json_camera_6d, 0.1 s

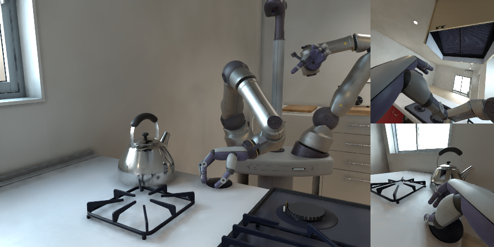R 81 179 928, -45 83 -32, -88 -36 31, 29, tips 18 29 137, 25 75 138, 6 75 138, -14 75 133. L 461 -244 1153, -67 40 -62, -38 53 76, 106, tips 17 12 136, 28 -115 137, 5 -116 138, -18 -116 134. Camera 361, -2 -98 -17
{"right": {"position": [0.081, 0.179, 0.928], "rotation": [-0.146, -0.419, -0.896, -0.880, -0.359, 0.311], "gripper": 0.029, "thumb": [0.018, 0.029, 0.137], "index": [0.025, 0.075, 0.138], "middle": [0.006, 0.075, 0.138], "ring": [-0.014, 0.075, 0.133]}, "left": {"position": [0.461, -0.244, 1.153], "rotation": [-0.631, -0.749, 0.200, -0.383, 0.525, 0.760], "gripper": 0.106, "thumb": [0.017, 0.012, 0.136], "index": [0.028, -0.115, 0.137], "middle": [0.005, -0.116, 0.138], "ring": [-0.018, -0.116, 0.134]}}

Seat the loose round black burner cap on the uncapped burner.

{"right": {"position": [0.098, 0.177, 0.941], "rotation": [-0.149, -0.413, -0.899, -0.880, -0.359, 0.310], "gripper": 0.032, "thumb": [0.014, 0.026, 0.137], "index": [0.025, 0.074, 0.137], "middle": [0.005, 0.075, 0.138], "ring": [-0.014, 0.075, 0.133]}, "left": {"position": [0.461, -0.244, 1.153], "rotation": [-0.631, -0.749, 0.200, -0.383, 0.525, 0.760], "gripper": 0.106, "thumb": [0.017, 0.012, 0.136], "index": [0.028, -0.115, 0.137], "middle": [0.006, -0.116, 0.138], "ring": [-0.018, -0.116, 0.134]}}
